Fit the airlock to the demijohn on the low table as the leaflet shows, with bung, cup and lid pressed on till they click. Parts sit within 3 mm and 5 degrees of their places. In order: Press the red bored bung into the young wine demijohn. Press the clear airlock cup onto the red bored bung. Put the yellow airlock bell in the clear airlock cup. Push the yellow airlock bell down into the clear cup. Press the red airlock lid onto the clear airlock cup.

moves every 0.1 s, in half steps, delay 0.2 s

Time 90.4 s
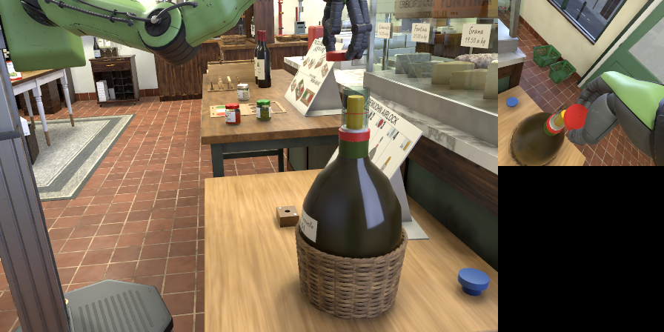C520 R542514412501600499537498407045t515515624i524575625m506575625r490543556e468503440

R501502490
hold
hold
hold
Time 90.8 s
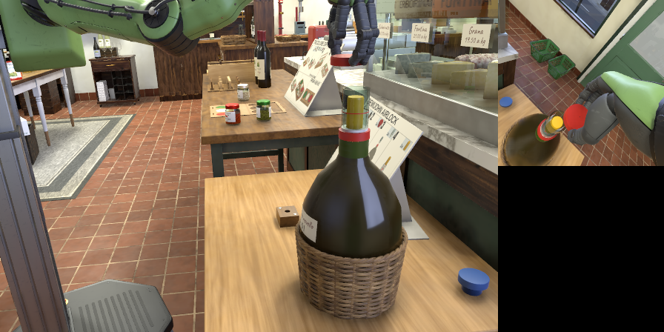C520 R542515408500600501536501407045t515515624i524575625m506575625r490544555e468501440

R508512503498496500500
R517522506498494500500
R519528510498494500500
R517526508500496498500
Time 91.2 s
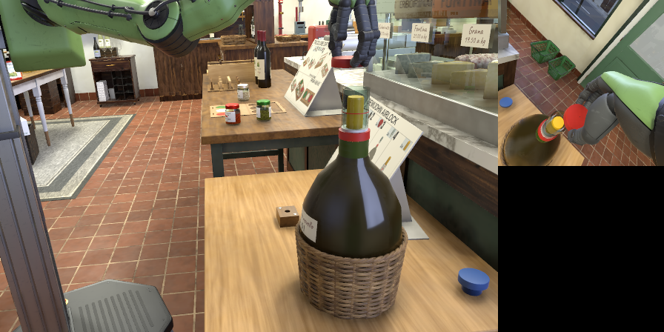C520 R543517408500600500538500407045t515515624i524575625m506575625r490544555e468502440

R515524507500496498500
R510522503
R504522504500500500500
R500520502500504500500
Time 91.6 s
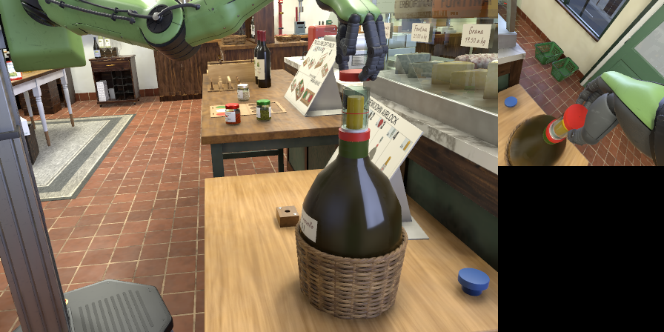C520 R547522409500600499540499408045t515515624i524575625m506575625r490544555e469504442

R500516502
R500512500500502500500
R500508500500502500500t500518497
hold
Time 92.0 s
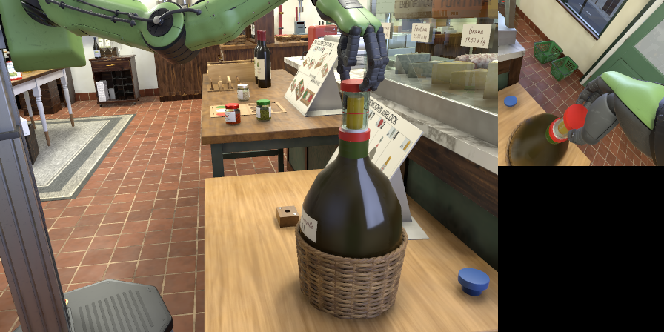C520 R547526409500600499538499408045t515515624i524575625m506575625r490544555e468505442

hold
hold
R500508500t502530493i499485497m500485495r500499501
R502518500500502500500t504545485i498478495m500478492
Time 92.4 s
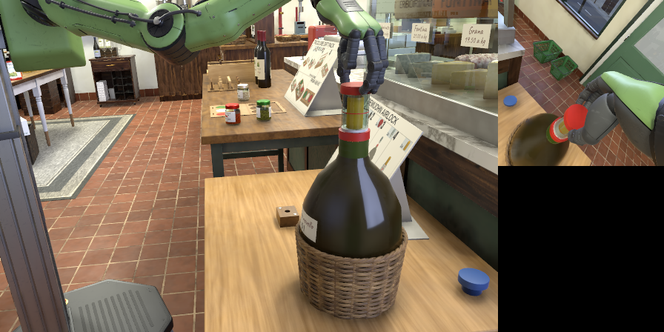C520 R547527409500600499538499407045t515515624i524575625m506575625r490544555e468505442

R502520500t504547483i498477494m500477491
R502524500500502500500i497477494
Rm499476491
Rr500501499
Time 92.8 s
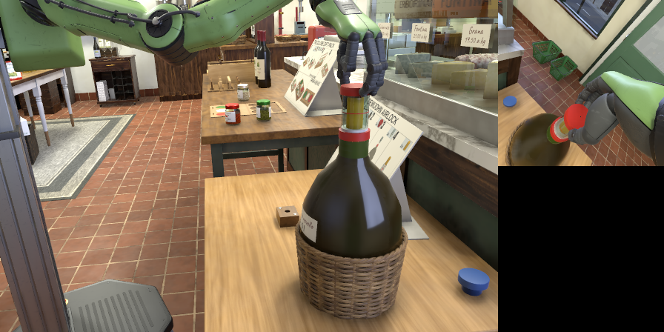C520 R547528409501600499537498407043t515516624i525574625m507574625r490543556e468506442

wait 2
R504514500
R502508500
R502502500
R500498500500498502500t506547482
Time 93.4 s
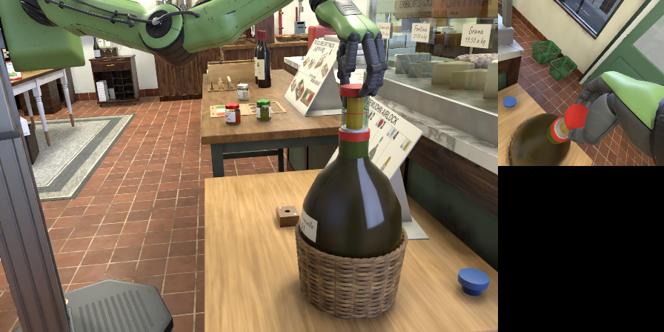C520 R547528409501600499536499407043t514516624i524574625m506574625r490544555e468506442

R500496500
R498494500
hold
hold
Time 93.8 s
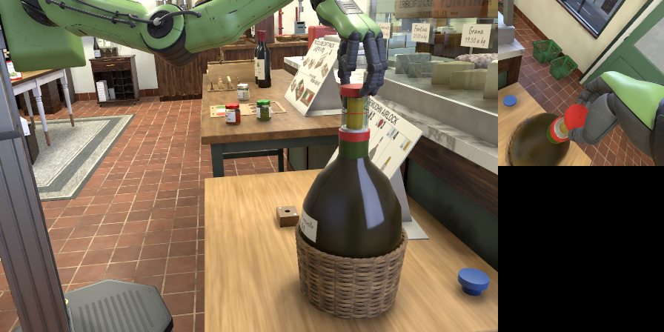C520 R547527409500600499537499407043t515516624i524574625m506575625r490544555e468506442

R498496500t503536490i498482496m499481494
R498500500t501513498i499494499m500493498
Rt500499500i500501500m500501500
Rt500498500i500502500m500502500
Rt500498500i500503500m500503500
Rt500497500i500504500m500504500
Rt500491499i500510500m500511500r500498504
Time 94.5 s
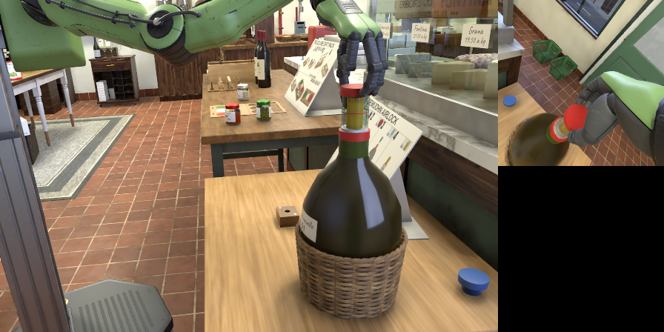C520 R547527409500600499537499407049t515513625i524576626m506577625r490544555e468506442

Rt500490500i500512500m500512500r500499505
Rt500493500m500508500r500499505
Rt500498500r500499506
hold
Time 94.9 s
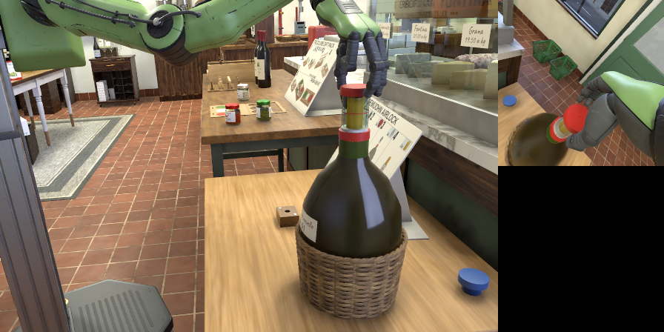C520 R547527409500600499537499407070t515503624i524588626m506589625r490542560e468506442

R500496500r500499504
R500480500500496500500
R502460502500490500500r500499502
R509442505502480500500
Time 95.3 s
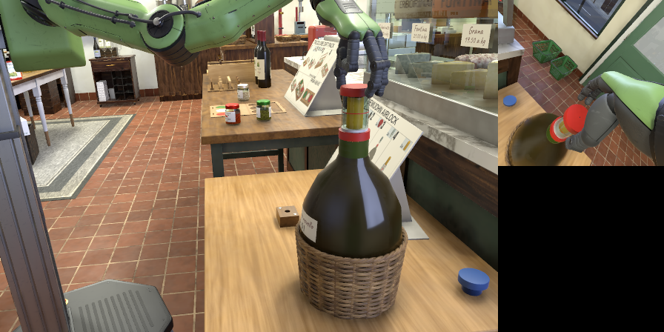C520 R547526409500600499538499408070t515504624i524589626m506589625r490541565e468505442

R515436509502470502500
R525446512500464502500
R534460515500462500500
R540472516500464500500
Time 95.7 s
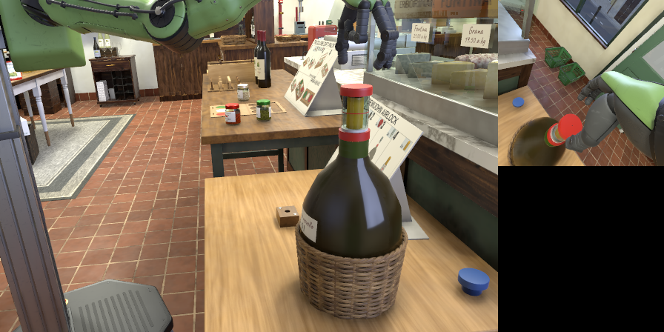C520 R550514411499600500555500417070t515504624i524589626m506589625r490540566e471499444

R540476516500464500500
R538478514500462500500
R536480514500462500500
R531482513500462498500
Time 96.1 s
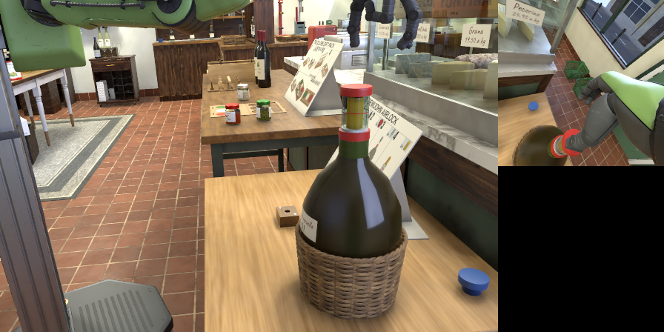C520 R558509414499600500576501434070t515504624i524589626m506589625r490540566e474490448

R527484511500466498500
R515490507500478498500
R506496503
hold
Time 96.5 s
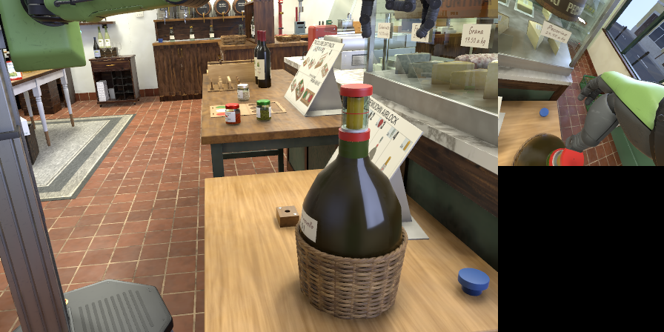C520 R563506416500600500589501453070t515504624i524589626m506589625r490540566e476480450

R500500500500500500500
hold
hold
hold
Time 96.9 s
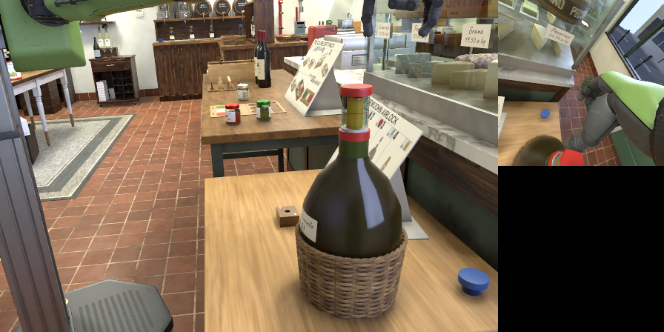C520 R563506416500600500589500454070t515504624i524589626m506589625r490540566e476480450

hold
hold
hold
hold
